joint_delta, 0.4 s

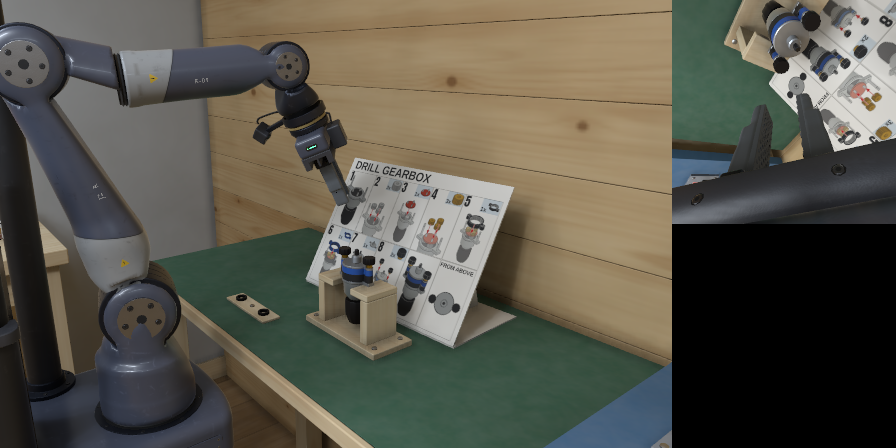R joints 16 -12 98 0 69 25, 377 -89 274, 41 -11 -91, 62 76 18, 24. Torso joints 378. Base. Camera -193 -830 492, 58 77 -28, 80 -60 -1

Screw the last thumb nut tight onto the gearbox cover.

done
